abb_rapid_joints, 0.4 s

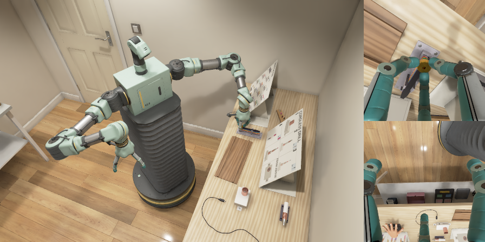R joints 100 67 -82 133 -119 124 114, 343 -302 1067, 0 0 -100, 0 100 0, 142, tips 0 -82 147, 71 41 147, -71 41 147. L joints 75 74 -94 105 -125 87 -172, 408 443 858, 0 0 -100, -100 -1 0, 20, tips 0 17 146, 15 -9 147, -17 -10 146. Torso joints 393. Base. Camera 1118 -439 2101, -58 36 -73, 59 81 -8
T_ROB_R: MoveAbsJ [99.6,67.2,-82.0,132.7,-118.9,123.9,114.0], vmax, fine, tool0;
T_ROB_R: g_MoveTo 142.1;
T_ROB_R: Set_thumb [0.0,-81.8,146.7];
T_ROB_R: Set_index [70.7,40.8,146.7];
T_ROB_R: Set_middle [-70.7,40.8,146.7];
T_ROB_L: MoveAbsJ [74.8,73.8,-94.2,104.6,-124.6,86.7,-172.5], vmax, fine, tool0;
T_ROB_L: g_MoveTo 20.0;
T_ROB_L: Set_thumb [0.0,17.0,146.3];
T_ROB_L: Set_index [15.4,-9.0,146.6];
T_ROB_L: Set_middle [-16.7,-9.7,146.5];
Set_torso [393.5];
Set_base [0.0,0.0,0.0];

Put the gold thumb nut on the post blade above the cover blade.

T_ROB_L: MoveAbsJ [74.7,73.8,-94.2,104.6,-124.5,86.6,-172.4], vmax, fine, tool0;
T_ROB_L: g_MoveTo 30.3;
T_ROB_L: Set_thumb [0.0,21.6,146.5];
T_ROB_L: Set_index [19.7,-11.1,146.7];
T_ROB_L: Set_middle [-19.9,-12.2,146.6];
Set_base [0.0,0.1,0.0];
